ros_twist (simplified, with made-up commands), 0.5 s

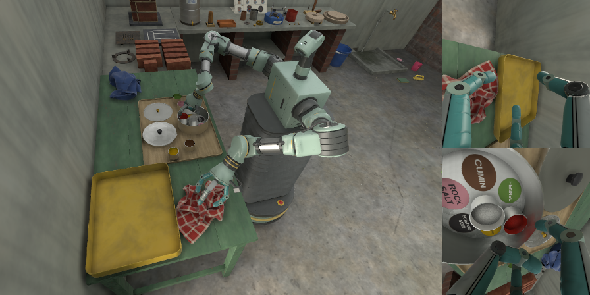R 526 -246 93, 38 -22 -90, 78 -46 44, 63, tips 0 29 102, 39 23 147, -39 22 146. L 583 420 256, 64 34 -69, 48 53 70, 80, tips 0 48 147, 42 -24 147, -42 -24 147. Base. Camera 717 820 1038, -25 -60 -76, -95 28 9

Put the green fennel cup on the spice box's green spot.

right_twist: {linear: {x: 0.006, y: -0.200, z: -0.010}, angular: {x: 0.00, y: 0.00, z: 0.00}}
right_gripper: {position: 0.063}
right_thumb: {thumb_x: 0.000, thumb_y: 0.000, thumb_z: 0.000}
right_index: {index_x: 0.000, index_y: 0.000, index_z: 0.000}
right_middle: {middle_x: 0.000, middle_y: 0.000, middle_z: 0.000}
left_twist: {linear: {x: 0.000, y: 0.000, z: 0.000}, angular: {x: 0.00, y: 0.00, z: 0.00}}
left_gripper: {position: 0.081}
left_thumb: {thumb_x: 0.000, thumb_y: 0.000, thumb_z: 0.000}
left_index: {index_x: 0.000, index_y: 0.000, index_z: 0.000}
left_middle: {middle_x: 0.000, middle_y: 0.000, middle_z: 0.000}
cmd_vel: {linear: {x: 0.000, y: 0.000}, angular: {z: 0.000}}
